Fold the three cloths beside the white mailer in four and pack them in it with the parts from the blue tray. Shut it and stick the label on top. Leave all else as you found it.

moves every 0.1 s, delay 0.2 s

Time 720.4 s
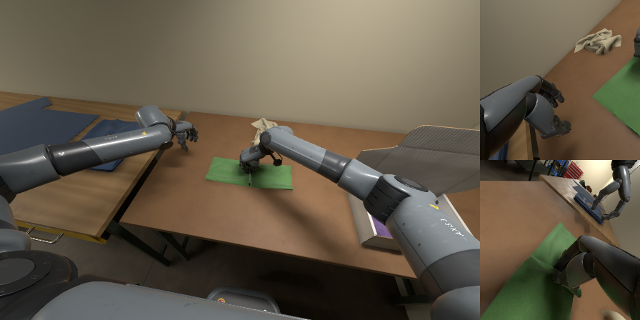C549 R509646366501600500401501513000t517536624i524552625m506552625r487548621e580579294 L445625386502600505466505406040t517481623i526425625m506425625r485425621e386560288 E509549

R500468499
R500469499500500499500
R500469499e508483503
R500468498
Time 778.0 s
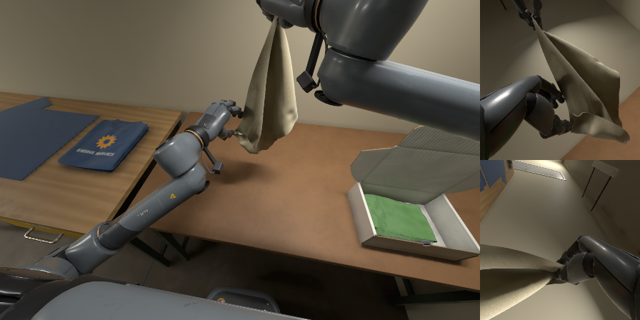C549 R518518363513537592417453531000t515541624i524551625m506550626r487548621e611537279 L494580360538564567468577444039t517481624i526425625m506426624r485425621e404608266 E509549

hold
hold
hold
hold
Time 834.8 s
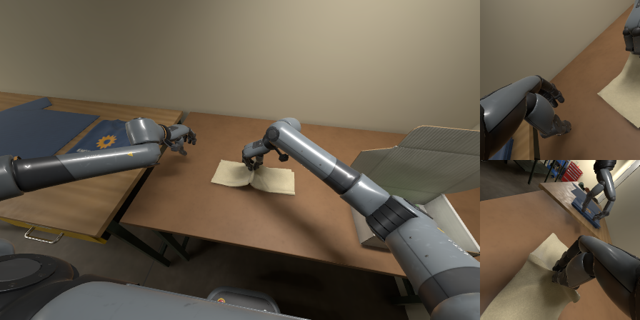C549 R511634362502600500401502514000t516534625i524550625m506551626r487548621e583588287 L446620376506598516466517407040t517481624i526425625m506425625r485425621e380554278 E509549

R500469498500500499500
R500469498
R500469498499500499500
R500471497499502498500
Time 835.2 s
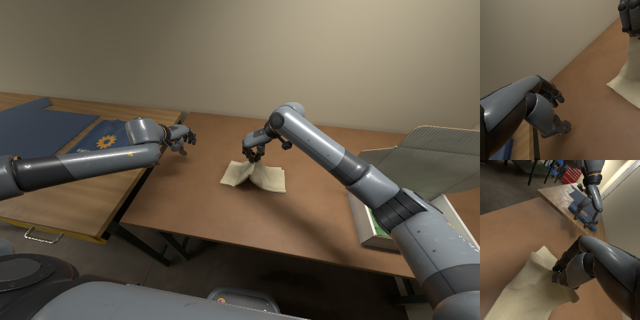C549 R511621361503600500401503514000t516534625i524550625m506551626r487548621e585584289 L446620376506598516466517407040t517481624i526425625m506425625r485425621e380554278 E509549

R500470497500504498500
R501471494499505498500
R501471492499506498500
R501471490499506498500
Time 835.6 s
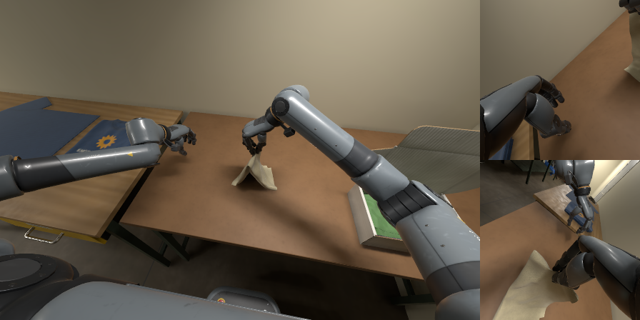C549 R511608359506600499402506519000t516534625i524550625m506551626r487548621e586580291 L446620376506598516466517407040t517481624i526425625m506425625r485425621e380554278 E509549

R500472490500505498500
R500477491500504499500
R500484493499503499500
R500492496
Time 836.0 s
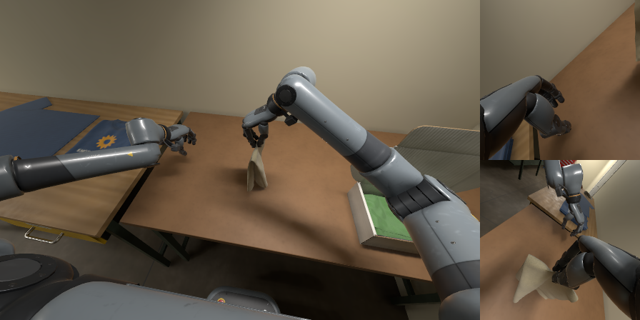C549 R512597355508600498404508527000t516534625i524550625m506551626r487548621e589576291 L446620376506598516466517407040t517481624i526425625m506425625r485425621e380554278 E509549

hold
hold
hold
hold
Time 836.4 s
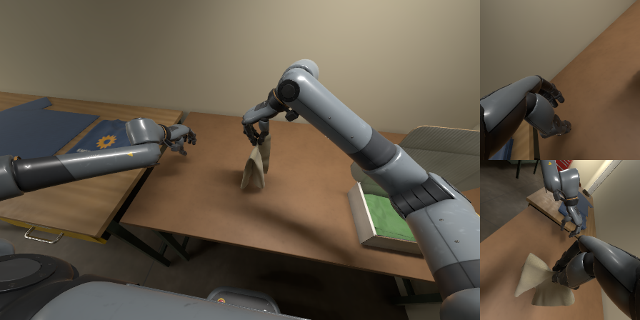C549 R512595354509600497404509528000t516534625i524550625m506551626r487548621e589575292 L446620376506598516466517407040t517481624i526425625m506425625r485425621e380554278 E509549

hold
hold
hold
hold
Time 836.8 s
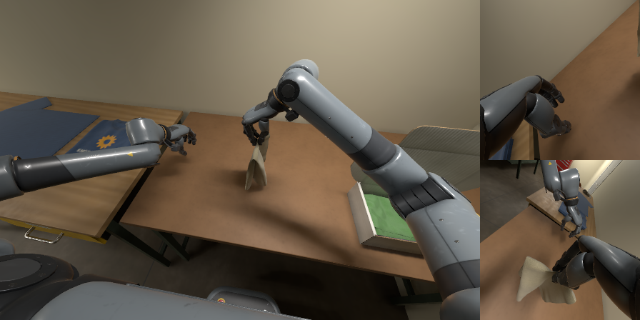C549 R512595354509600497404509528000t516534625i524550625m506551626r487548621e589575292 L446620376506598516466517407040t517481624i526425625m506425625r485425621e380554278 E509549

hold
hold
hold
hold
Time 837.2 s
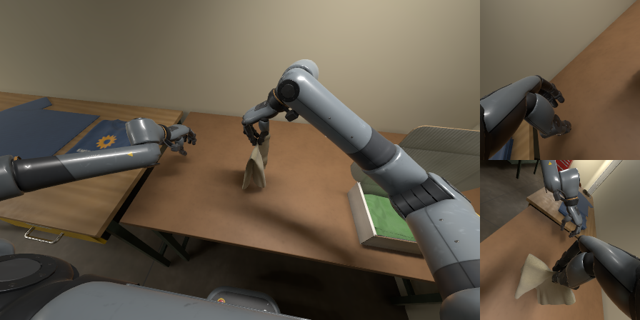C549 R512595354509600497404509527000t516534625i524550625m506551626r487548621e589575292 L446620376506598516466517407040t517481624i526425625m506425625r485425621e380554278 E509549

hold
hold
R501499498500504500500e504497499
R501498496499509499500
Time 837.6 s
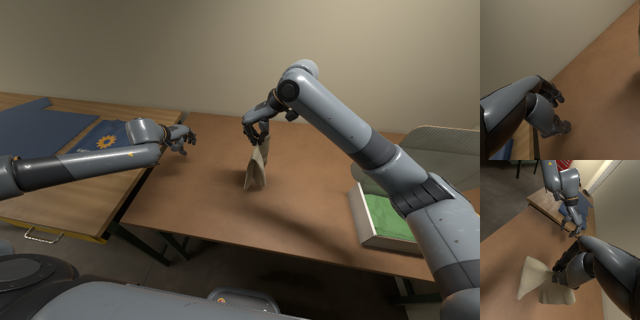C549 R512595354509600497404509528000t516534625i524550625m506551626r487548621e589575292 L446620376506598516466517407040t517481624i526425625m506425625r485425621e380554278 E509549

R501498493499513499500
R501498491499516499500
R501498491498518498500
R501497491498519498500
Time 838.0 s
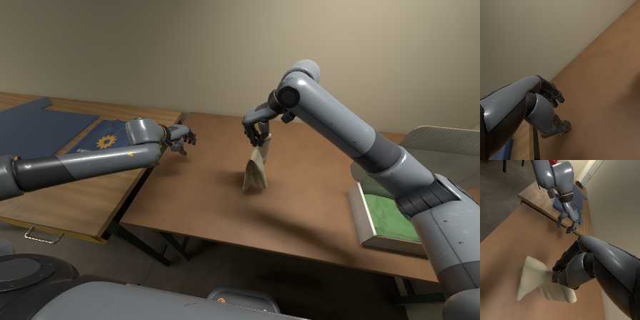C549 R512594352510599494411511544000t516534625i524550625m506551626r487548621e592575290 L446620376506598516466517407040t517481624i526425625m506425625r485425621e380554278 E509549

R501498492498519498500
R502498492498519498500
R503498492498518498500
R503498493498518498500
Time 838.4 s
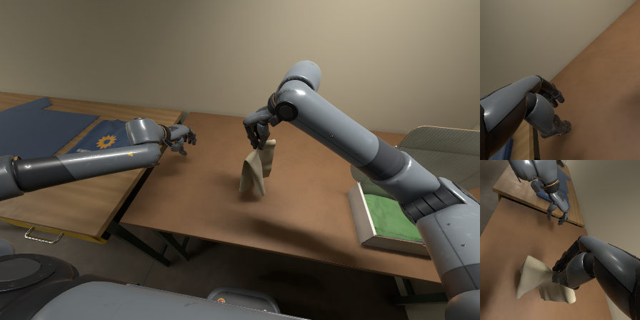C549 R513593348510599489428515567000t516534625i524550625m506551626r487548621e593576289 L446620376506598516466517407040t517481624i526425625m506425625r485425621e380554278 E509549

R503499494498518498500
R502499495499519498500
R503499495499519498500m500492496
R504499496498518498500
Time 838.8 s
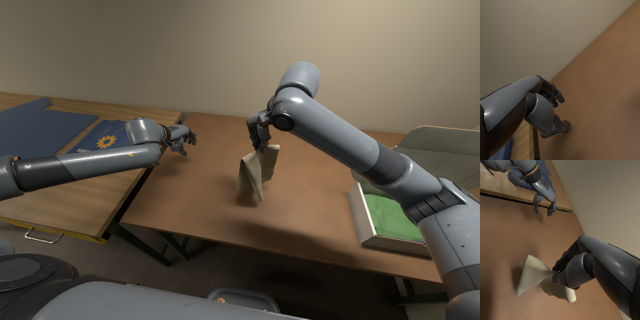C549 R514593345509598484449519584000t515534625i524550625m506551626r487548621e593576289 L446620376506598516466517407040t517481624i526425625m506425625r485425621e380554278 E509549

R504500497497518499500
R504500498496518500500
R505500498496518501500
R506499498496518501500e502493502
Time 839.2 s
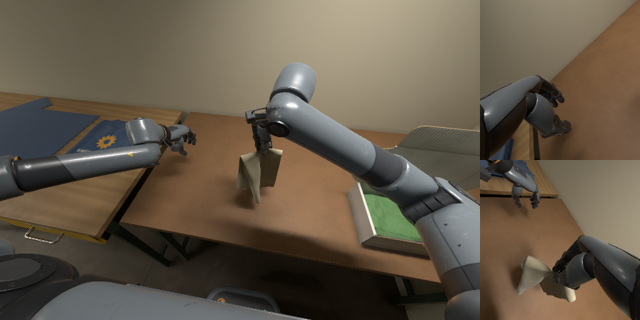C549 R516593344504597477478524595000t515534625i524550625m506551626r487548621e592576289 L446620376506598516466517407040t517481624i526425625m506425625r485425621e380554278 E509549

R506500498496518500500e507483503
R507500498496518500500e510477503
R507500498496519501500e510475502
R507499498496518501500e510475501
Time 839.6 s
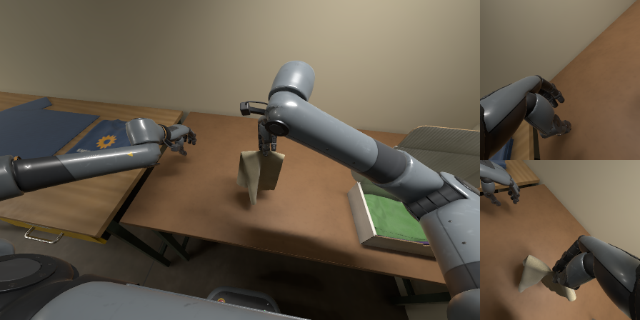C549 R518593343497596472501528596000t515534625i524550625m506551626r487548621e594570290 L446620376506598516466517407040t517481624i526425625m506425625r485425621e380554278 E509549

R507499498496518501500e507478501
R507500498496518500500e507481500
R507500498496518500500e505478501
R507500498496519501500e505478500
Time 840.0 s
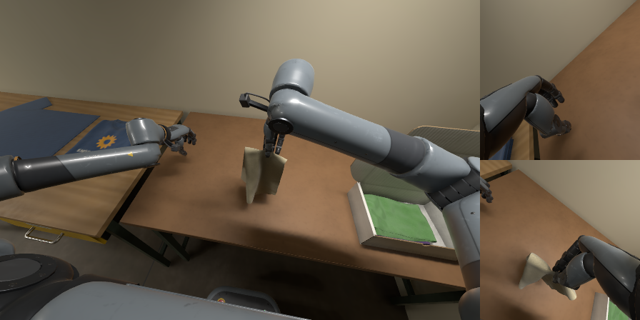C549 R521593342488594468526534590000t515534624i524550625m506551626r487548621e598561291 L446620376506598516466517407040t517481624i526425625m506425625r485425621e380554278 E509549

R508499498496519501500e505480499
R508500497496518501500e505482498
R508500497496518501500e505488497
R508500496497518502500e504494497
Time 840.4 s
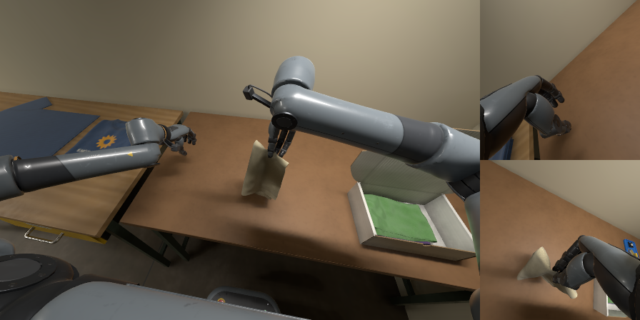C549 R524592341478592468550539577000t515534624i524550625m506551626r487548621e600552290 L446620376506598516466517407040t517481624i526425625m506425625r485425621e380554278 E509549

R507501496498518502500e506490496
R507501495498518502500e506489495
R507501494498518503500e507495494
R507502494498519503500e507499494
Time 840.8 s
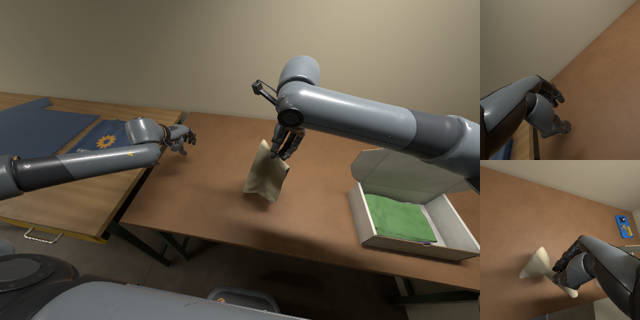C549 R526592339467590472568543560000t515534624i524550625m506552626r487548621e602548289 L446619376506598516466517407040t517481624i526425625m506425625r485425621e380554278 E509549

R508504493498518503500
R508504493498518503500
R508505492498518503500
R509506492498519503500
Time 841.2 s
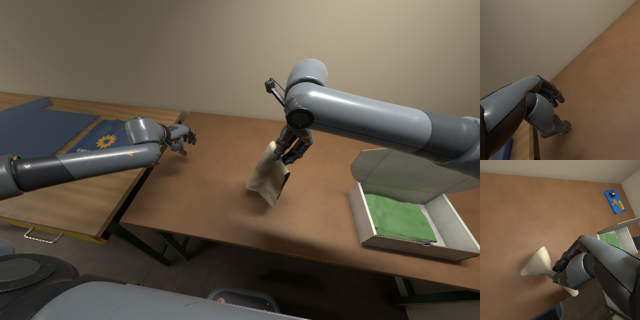C549 R529594337456588481579548538000t515534624i524550625m506552626r487548621e606548285 L446620376506598516466517407040t517481624i526425625m506425625r485425621e380554278 E509549

R510506491498518503500
R510507490498517503500
R513510489499515502500
R516514488499513501500
